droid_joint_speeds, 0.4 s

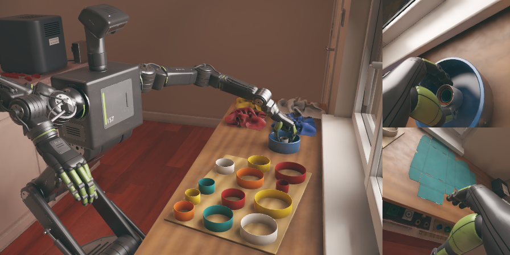R joints 39 135 -43 134 110 -35 14, 300 -410 236, 0 0 -100, 100 0 0, 96, tips 15 -12 123, 21 106 124, 4 106 125, -13 107 122, -28 104 102. L joints 68 71 -80 72 62 -47 41, 541 568 36, 1 0 -100, -88 -48 -1, 31, tips 15 -24 124, 24 -70 125, 7 -71 125, -10 -43 56, -22 -42 51. Torso joints 320. Base. Camera 949 -957 728, -46 80 -38, 87 50 -1

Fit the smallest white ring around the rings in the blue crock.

[0.00, 0.00, 0.00, 0.00, 0.00, 0.00, 0.00, 0.00, 0.000, 0.000, 0.000, 0.000, 0.000, 0.000, 0.000, 0.000, 0.000, 0.000, 0.000, 0.000, 0.000, 0.000, 0.000, -0.02, -0.01, 0.00, -0.01, -0.01, 0.02, 0.01, 0.83, -0.001, 0.014, 0.004, 0.002, -0.007, 0.003, 0.000, -0.008, 0.002, 0.000, 0.000, 0.000, 0.000, 0.000, 0.000, 0.000, 0.000, 0.000, 0.000]
